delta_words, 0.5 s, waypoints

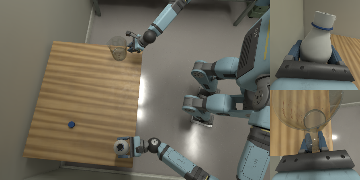R -34 996 601, -67 74 1, 1 0 100, 22. L -79 913 -17, -100 -1 -6, -6 5 100, 73. Camera 1087, 0 95 30, 100 0 0

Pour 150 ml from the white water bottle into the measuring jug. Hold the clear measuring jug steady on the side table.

R right 0 tipaway 0 close 8 L right 12 down 31 near 56 tipaway 3 ccw 3 close 7
